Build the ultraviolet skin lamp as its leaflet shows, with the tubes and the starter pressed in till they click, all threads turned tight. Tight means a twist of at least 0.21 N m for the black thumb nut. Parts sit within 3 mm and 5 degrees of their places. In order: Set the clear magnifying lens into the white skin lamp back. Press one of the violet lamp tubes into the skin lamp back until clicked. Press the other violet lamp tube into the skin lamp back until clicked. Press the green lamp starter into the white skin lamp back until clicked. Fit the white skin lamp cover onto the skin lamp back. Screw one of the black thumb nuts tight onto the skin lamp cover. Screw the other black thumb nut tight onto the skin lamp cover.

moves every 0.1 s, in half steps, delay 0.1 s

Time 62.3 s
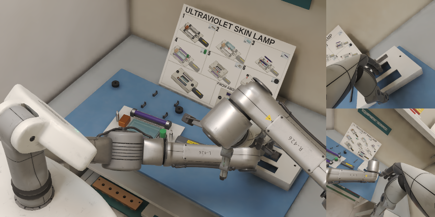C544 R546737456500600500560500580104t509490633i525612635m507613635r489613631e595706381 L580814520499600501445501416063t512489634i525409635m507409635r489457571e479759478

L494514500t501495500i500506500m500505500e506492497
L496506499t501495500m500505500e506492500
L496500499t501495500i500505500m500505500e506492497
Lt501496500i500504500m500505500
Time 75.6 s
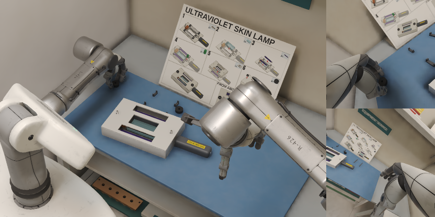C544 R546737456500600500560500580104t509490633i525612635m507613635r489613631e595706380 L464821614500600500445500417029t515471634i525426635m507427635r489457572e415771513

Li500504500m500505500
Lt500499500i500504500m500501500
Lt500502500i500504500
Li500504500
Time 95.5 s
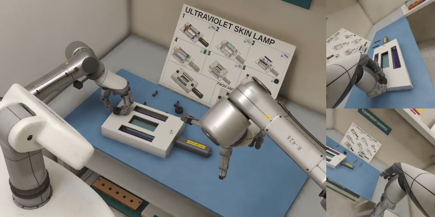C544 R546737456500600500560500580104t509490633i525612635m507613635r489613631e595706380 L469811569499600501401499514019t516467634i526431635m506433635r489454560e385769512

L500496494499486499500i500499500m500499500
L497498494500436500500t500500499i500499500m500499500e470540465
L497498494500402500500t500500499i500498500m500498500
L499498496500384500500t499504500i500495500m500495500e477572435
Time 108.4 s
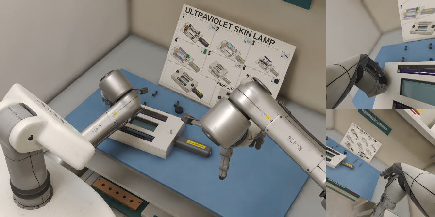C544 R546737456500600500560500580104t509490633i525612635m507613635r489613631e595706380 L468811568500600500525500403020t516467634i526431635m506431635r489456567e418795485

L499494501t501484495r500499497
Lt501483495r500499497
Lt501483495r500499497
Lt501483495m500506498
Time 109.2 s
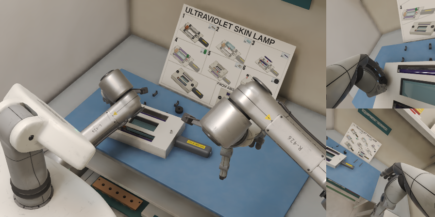C544 R546737456500600500560500580104t509490633i525612635m507613635r489613631e595706380 L469811568500600500522500402019t516467634i526430635m506431635r489454560e417795486

L497496500500600500500t500484495
L499496499499616499500t500484495
L500494500500622497500t500484495
L501494499499622496500t500484495
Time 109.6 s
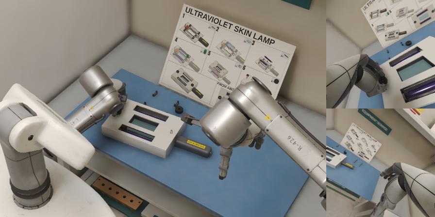C544 R546737456500600500560500580104t509490633i525612635m507613635r489613631e595706380 L468811569499600500459499409019t516466634i526430635m506431635r489454560e399793490

L500494497499622496500t500484495
L500494497497622497500t500484495
L500494497497622497500t500484495e504418576
L501494496497610497500t500492498i499505499m500503499
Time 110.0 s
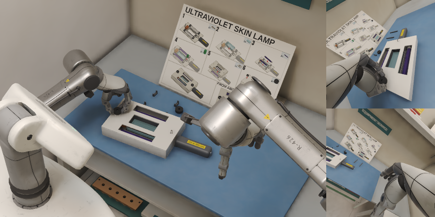C544 R546737456500600500560500580104t509490633i525612635m507613635r489613631e595706380 L468811569498600501404499474019t516466634i526430635m506432635r489454560e385779504

L501494496499590496500t500501500i500500501m500500501
Li500499500m500499500
L499494496499486499500m500499500
L497496494499434501500t500500499i500499499m500498499
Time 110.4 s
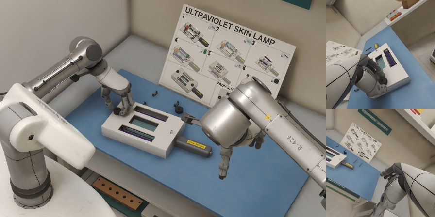C544 R546737456500600500560500580104t509490633i525612635m507613635r489613631e595706380 L469811569501600501406500533022t515468634i526430636m506431635r489454560e390768514

L497498494499402501500i500498500m500498500e464558445
L499498496500384500500t499503500i500495500m500496500
L500500497501378499500i500496500m500496500e512578428
L501498496503378500500t499504500m500497500r500501501
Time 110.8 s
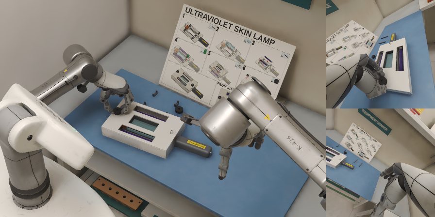C544 R546737456500600500560500580104t509490633i525612635m507613635r489613631e595706380 L468810568499600499404499474026t515469634i526427635m506428635r489454560e384778504

L503498497503376500500i500501500m500499500r500502505
L503498497503378500500t501496500i500504500m501504500r500503511
L500498497501378501500t501496500i500505500
L500498497503388503500i500505500m500505500
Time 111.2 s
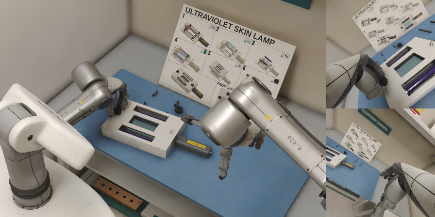C544 R546737456500600500560500580104t509490633i525612635m507613635r489613631e595706380 L468810569501600499449499414031t515473634i526425635m506425635r489455563e396792492

L503498497503408503500t500497500i500505500m500505500
Lt500502500i499500500m500505500
L499498499503510503500t500496499i499503499m500501499
L496498499501562501500t501490497i499506498m500504497r500500497
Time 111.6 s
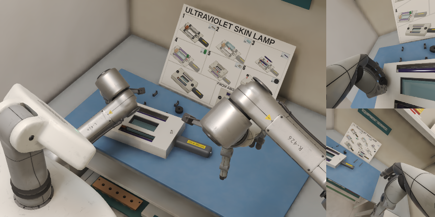C544 R546737456500600500560500580104t509490633i525612635m507613635r489613631e595706380 L469810568501600500518499402022t515469634i526430636m507431636r489457571e414795487

L496498499500598500500t501489498
L497496500500616500500t500489497i499506498m500504498r500500497
L499496501501622499500t500488497i498507498m500505498r500500497
L500496500500622497500t501487496i498508498m500506498r500500497
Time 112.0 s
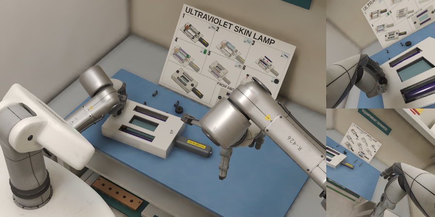C544 R546737456500600500560500580104t509490633i525612635m507613635r489613631e595706380 L469810568499600500459499409020t516467634i526431635m507432634r489457568e398793491

L499496499499622496500t501487496r500500497
L499496499497622497500t500487496r500499497
L499496499497620497500t500487496r500499497e506420576
L499496499499610496500t500493498i500504499m500503499r500500499
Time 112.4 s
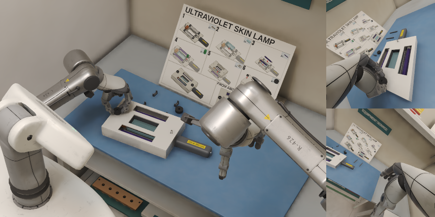C544 R546737456500600500560500580104t509490633i525612635m507613635r489613631e595706380 L469811569499600501404499474019t516467633i525431635m507432634r489456564e383778505

L499494499499590496500t500501500i500501500m500501500r500501502
L500494497499550499500i500499500m500499500
L500494497497498500500t500501500
L497496497499454501500i499499500m500499500
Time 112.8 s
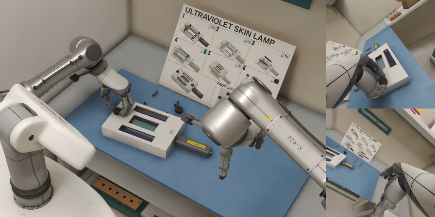C544 R546737456500600500560500580104t509490633i525612635m507613635r489613631e595706380 L469810569500600500406500535022t515469634i526430636m506431635r489457565e389767515

L496498496500428500500t500501500i500499500m500499500
L497498497501416499500t500496499i500503499m500502499r500500506
L500498497501412499500t501489497i499507498m500505498r500499503e487556448
L500500497501418499500t501484496i499509498m500508498r500499499
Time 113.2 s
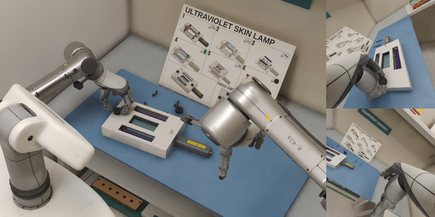C544 R546737456500600500560500580104t509490633i525612635m507613635r489613631e595706380 L468810569500600500400500492023t515469633i526429635m506429635r489457567e383774508

L500500497501432499500t501486496
Lt501486496m500507498r500500497
L501500499501508501500t501486496r500499497
L500500500501548501500t500489497i499506498m500506498r500499497
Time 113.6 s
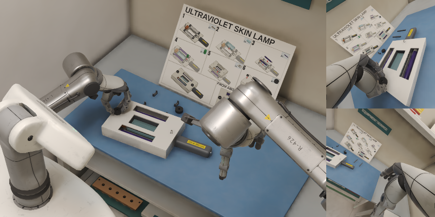C544 R546737456500600500560500580104t509490633i525612635m507613635r489613631e595706380 L468810569501600500414501449019t516466633i526431635m507431635r489456566e383782500

L500500500500572500500t500491498i499504499m500504498r500499497
L500500500500584500500t500490497i499505498r500499497e515446551
L500500500500588500500t500488497i499506498m500505498
L500498497499582499500t500494498i500503499m500503499r500499500
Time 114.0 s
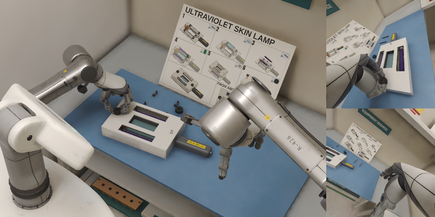C544 R546737456500600500560500580104t509490633i525612635m507613635r489613631e595706380 L469810569500600501400500491020t516467633i526431635m507431634r489455561e382773508

L500498497499566499500t500501500i500500501m500500501r500501502
L500498497499544499500i500499500m500499500
L500498497500522500500i500499500
Lt500501500i500499500m500499500
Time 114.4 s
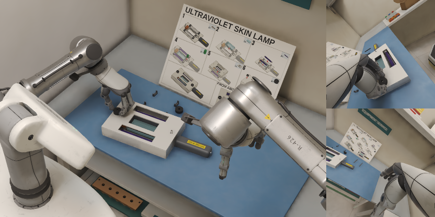C544 R546737456500600500560500580104t509490633i525612635m507613635r489613631e595706380 L469810569501600500407500538022t515469633i526430636m507430635r489455562e389765516

Li500498500m500498500
Lt500502500i500497500m500497500
hold
Lm500498500r500500501
